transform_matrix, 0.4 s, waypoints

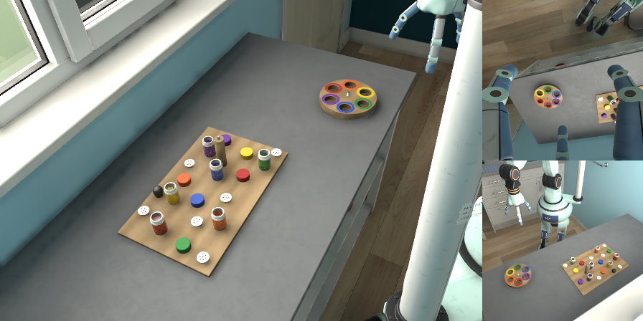R 390 -98 325, 0 0 -100, 0 100 0, 142, tips 0 -82 147, 71 41 147, -71 41 147. Base. Camera -298 504 854, 68 -16 -72, -29 -96 -6
matrix: -1.000 0.000 0.000 0.390 0.000 1.000 0.000 -0.098 0.000 0.000 -1.000 0.325; gripper: 0.142; thumb: 0.000 -0.082 0.147; index: 0.071 0.041 0.147; middle: -0.071 0.041 0.147
base: 0.000 0.000 0.000

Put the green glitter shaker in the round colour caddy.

matrix: -1.000 0.000 0.000 0.390 0.000 1.000 0.000 -0.099 0.000 0.000 -1.000 0.325
base: 0.010 0.023 0.000
